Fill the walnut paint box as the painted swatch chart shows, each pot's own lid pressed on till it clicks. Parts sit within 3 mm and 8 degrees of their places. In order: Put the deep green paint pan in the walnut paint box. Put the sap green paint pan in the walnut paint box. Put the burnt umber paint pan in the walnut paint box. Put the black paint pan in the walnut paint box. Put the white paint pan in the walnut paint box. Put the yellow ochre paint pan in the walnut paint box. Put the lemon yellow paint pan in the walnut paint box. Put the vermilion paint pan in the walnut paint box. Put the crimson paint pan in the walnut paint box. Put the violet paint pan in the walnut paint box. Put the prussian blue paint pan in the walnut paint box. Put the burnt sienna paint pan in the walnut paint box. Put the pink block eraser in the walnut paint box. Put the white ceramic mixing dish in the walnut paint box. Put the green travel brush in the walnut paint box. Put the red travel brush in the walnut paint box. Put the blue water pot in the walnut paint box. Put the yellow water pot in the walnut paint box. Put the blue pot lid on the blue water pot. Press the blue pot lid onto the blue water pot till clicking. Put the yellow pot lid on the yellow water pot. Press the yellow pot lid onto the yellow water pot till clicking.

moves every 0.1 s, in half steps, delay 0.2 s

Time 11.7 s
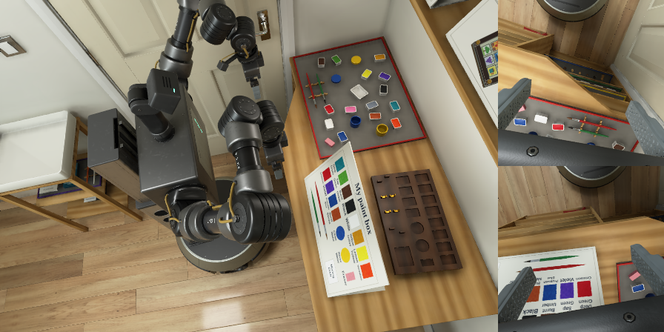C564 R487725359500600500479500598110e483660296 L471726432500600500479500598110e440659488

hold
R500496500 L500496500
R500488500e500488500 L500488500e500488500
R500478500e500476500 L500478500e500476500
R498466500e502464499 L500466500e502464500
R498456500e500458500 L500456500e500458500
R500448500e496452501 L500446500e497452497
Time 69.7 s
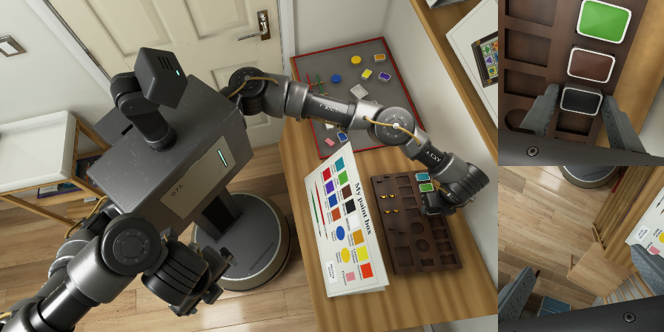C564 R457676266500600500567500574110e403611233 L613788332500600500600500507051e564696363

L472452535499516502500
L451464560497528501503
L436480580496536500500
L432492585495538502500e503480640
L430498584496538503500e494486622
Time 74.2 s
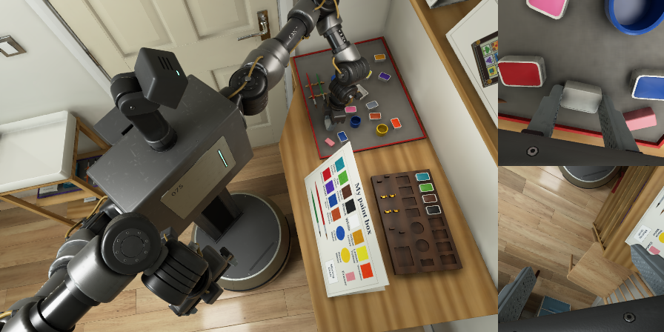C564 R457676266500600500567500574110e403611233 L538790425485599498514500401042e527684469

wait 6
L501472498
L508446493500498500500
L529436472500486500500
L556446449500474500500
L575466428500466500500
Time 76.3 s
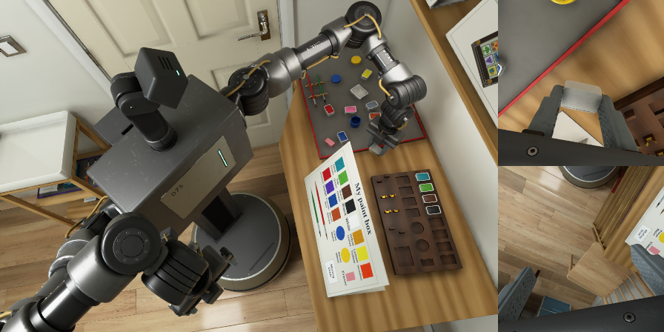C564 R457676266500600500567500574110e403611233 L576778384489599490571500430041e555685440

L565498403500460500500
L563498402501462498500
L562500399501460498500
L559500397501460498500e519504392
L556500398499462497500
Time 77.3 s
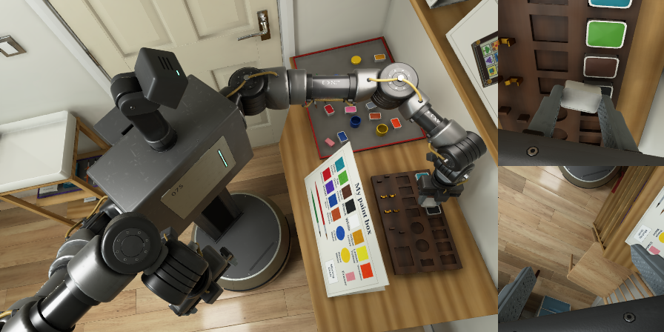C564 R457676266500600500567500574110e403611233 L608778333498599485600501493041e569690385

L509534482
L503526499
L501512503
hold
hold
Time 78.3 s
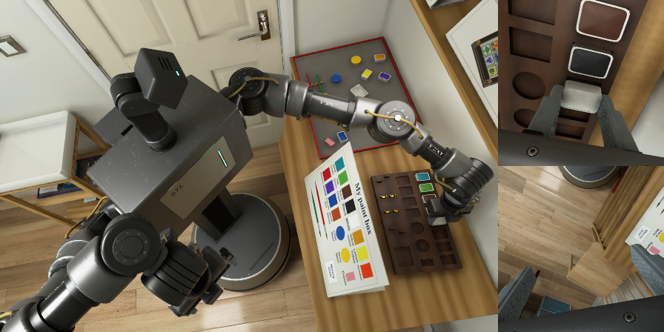C564 R457676266500600500567500574110e403611233 L614785322501599485600500507041e565696365

hold
hold
L500502500500500500510
hold
hold
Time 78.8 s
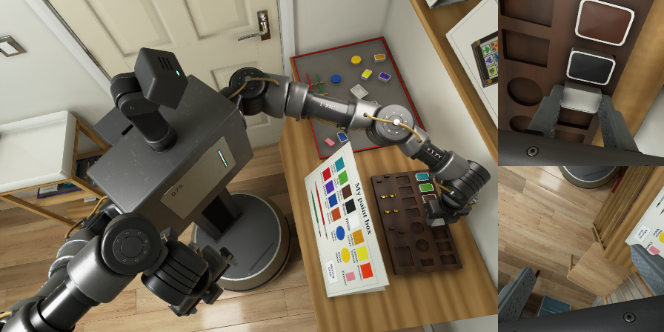C564 R457676266500600500567500574110e403611233 L613788322501599485600500507041e564698364

hold
L499484502
L497458505
L492446530502500501500
L482454569504500500503
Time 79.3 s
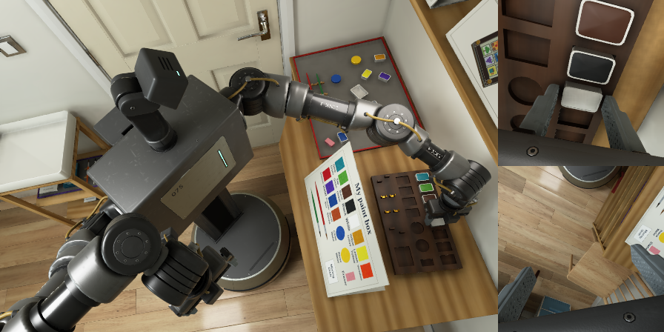C564 R457676266500600500567500574110e403611233 L613786322501599485600500507051e564698365

L476474600507500499500e520470623
L475488615507502499500
L474498617508502502500
L474502618508500502500
L475502615509500500500
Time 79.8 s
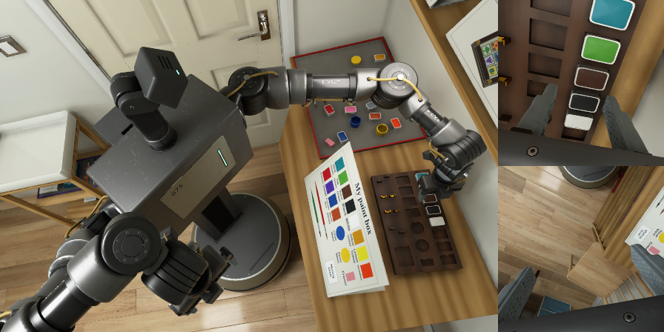C564 R457676266500600500567500574110e403611233 L609778343502599490600499506054e569690389

L477500616509502500500
L480498619509502500500
L481500617509500500500
L483500618509500500500
L483500616509502500500
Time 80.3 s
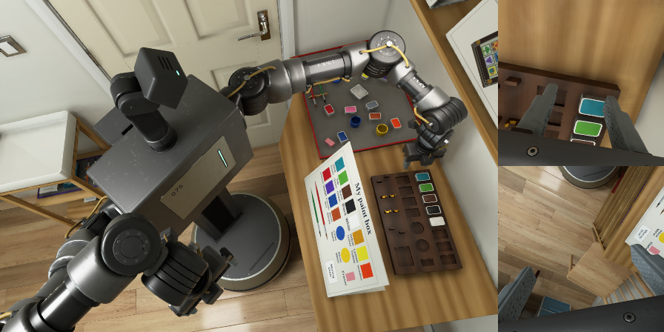C564 R457676266500600500567500574110e403611233 L603778373502600497600498505054e566688415

L483500616509502500500
L485500617509500500500
L487500618509500500500
L490500617509502500500
L490500617509502500500
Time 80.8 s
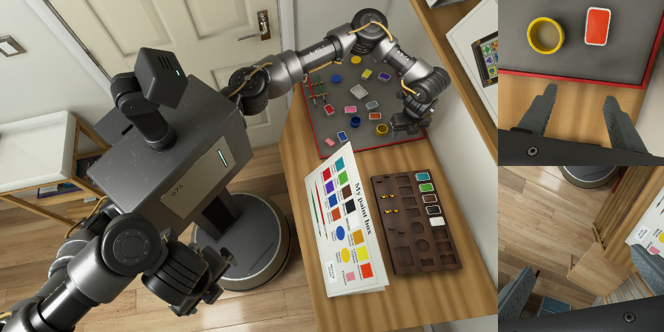C564 R457676266500600500567500574110e403611233 L599778403503600505600497505054e557687436

L491498618509500500500
L493498619510500498500
L493498619510502498500
L494500617509502500500
L496500618509500500500
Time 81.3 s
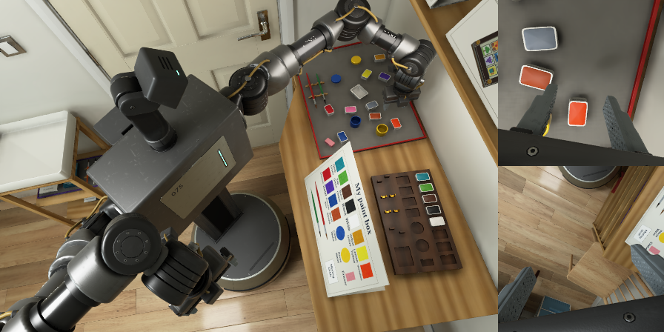C564 R457676266500600500567500574110e403611233 L597778433503599513600496503054e548685450

L499500617510500498500
L501498616510502498500
L501498616510502498500
L501498616510502498500e488504512
L503498617510500498500e494506504
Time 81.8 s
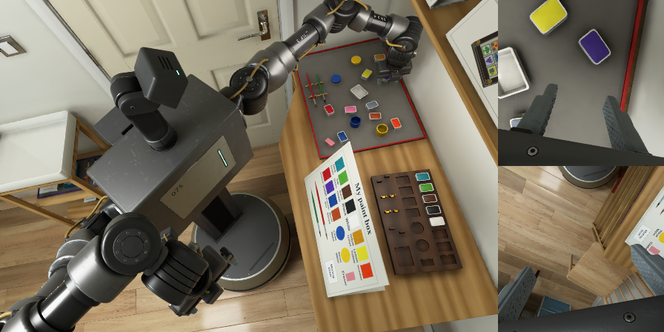C564 R457676266500600500567500574110e403611233 L596778464504598520600496501054e540684458

L504498620509500500500e504508495
L507500610507502499500
L506500601507502499500
L506506574507500499500
L504520542505500498500
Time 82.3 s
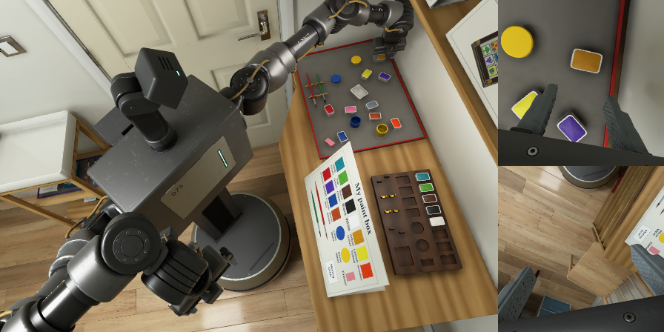C564 R457676266500600500567500574110e403611233 L597778493505596527600495500054e540686458

L502524514
L500514504
hold
hold
L499500497
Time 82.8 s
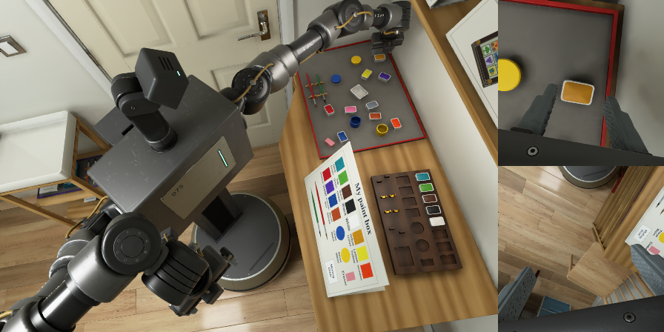C564 R457676266500600500567500574110e403611233 L598782501505595529600494500054e544689454

L499510497
L499526497
L498536499
L498536499
L500526500
hold
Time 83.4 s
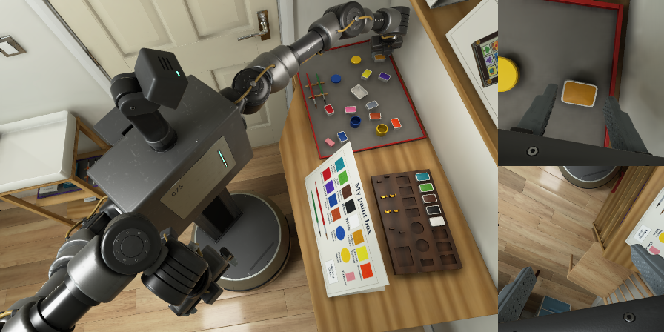C564 R457676266500600500567500574110e403611233 L598786501505595529600494500054e545691453

hold
L499498497
L499500497500500500494
hold
L500500500
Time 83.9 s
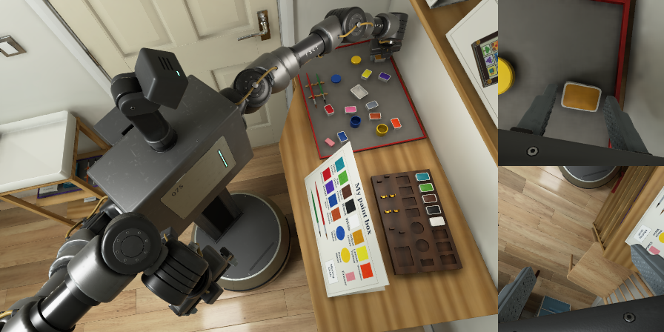C564 R457676266500600500567500574110e403611233 L598790501505595530600494500054e546693452

L499500502500500500494
hold
L500498500500500500494
hold
L501500498500500500494
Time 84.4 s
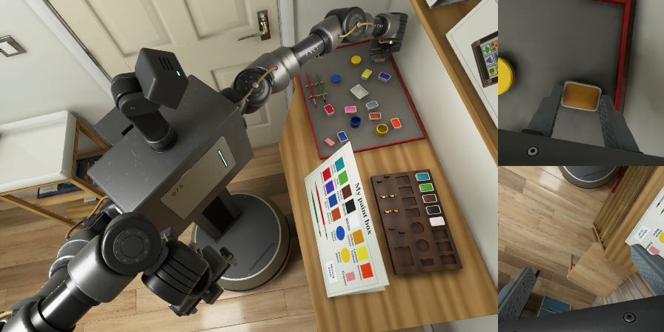C564 R457676266500600500567500574110e403611233 L598790501505595530600494500042e546693452

hold
hold
hold
L499470497500502500500
L499444488500506500500
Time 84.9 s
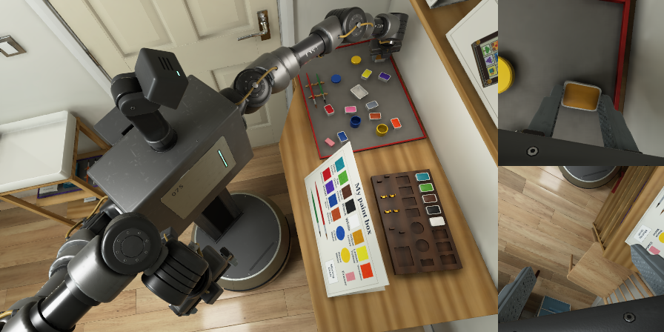C564 R457676266500600500567500574110e403611233 L598790501505595530600494500041e546693452

L496438462500518500500
L495452433500530500500
L496470416500538500500
L499486411500542500500e462488533
L502498410499544502500e474494521
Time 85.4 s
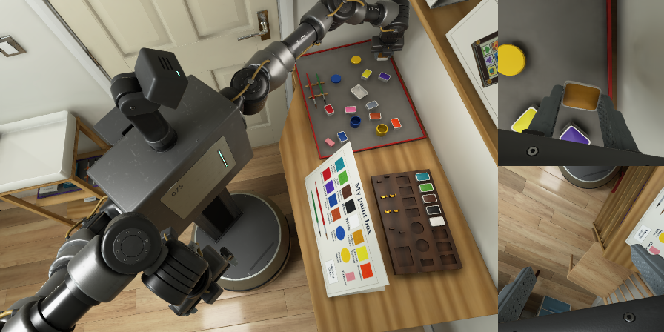C564 R457676266500600500567500574110e403611233 L597778492510595529599494485041e538685460

L502502410497542501500e483496512
L500502413497540501500e491496509
L501500411498540499500e496498505
L502500410500542500500e498500504
L502500410500542500500
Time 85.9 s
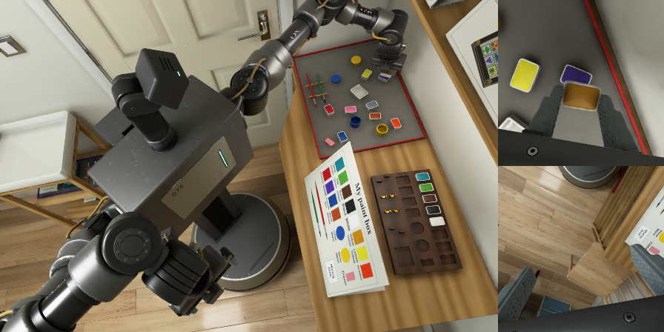C564 R457676266500600500567500574110e403611233 L598778469520595523586494450041e532682466

L502500410500542500500
L504500411500542500500
L504500411499540502500
L504500411499540502500
L504500411500542500500
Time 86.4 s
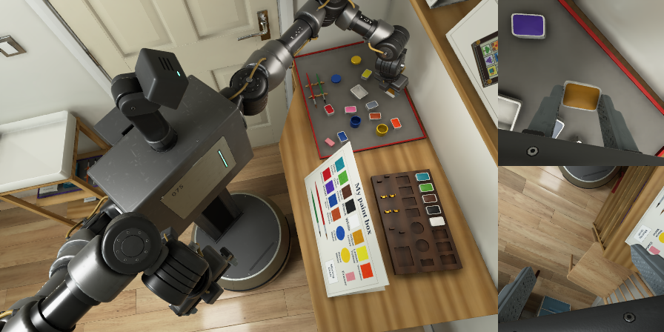C564 R457676266500600500567500574110e403611233 L598777446527595515562494422041e533683465

L504500413500542500500
L505500411498540499500
L506500410497540501500
L506500410500542500500
L506498410500542500500
